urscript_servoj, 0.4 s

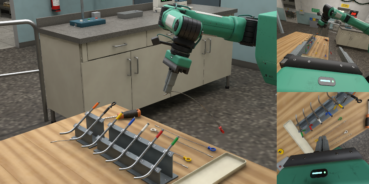R joints 104 19 -94 79 -96 90 78, 717 -76 1059, 31 -11 -94, -33 -94 1, 3. L joints 38 32 7 97 -69 87 -45, 602 291 1124, 21 -98 -7, -98 -20 -3, 110. Torso joints 578. Camera 1505 825 1492, -56 -75 -35, -80 60 -2
servoj([1.8231, 0.3323, -1.6437, 1.3727, -1.6740, 1.5625, 1.3663]) # right
rq_move(249) # right
servoj([0.6548, 0.5661, 0.1257, 1.6874, -1.1972, 1.5263, -0.7782]) # left
rq_move(0) # left
set_torso([0.578])

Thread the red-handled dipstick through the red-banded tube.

servoj([1.7768, 0.3003, -1.6221, 1.3265, -1.6718, 1.4739, 1.0881]) # right
rq_move(255) # right
